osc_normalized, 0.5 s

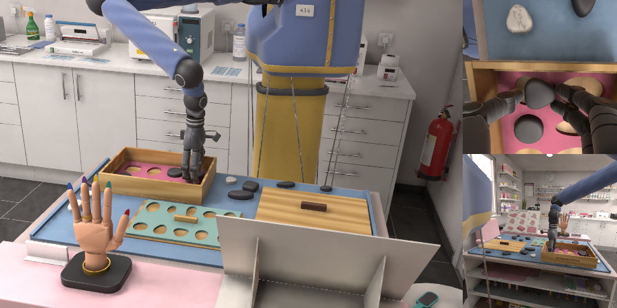R 493 -465 889, 0 1 -100, 95 -30 0, 48, tips 0 -39 176, 15 35 178, -15 29 178. Base. Camera 1942 -504 1629, -90 10 -42, 9 99 5

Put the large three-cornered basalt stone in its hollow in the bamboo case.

[0.023, -0.003, 0.095, 0.124, 0.389, 0.001, 0.35, 0.000, 0.000, 0.000, 0.000, 0.000, 0.000, 0.000, 0.013, 0.000, 0.001, 0.000, 0.001]
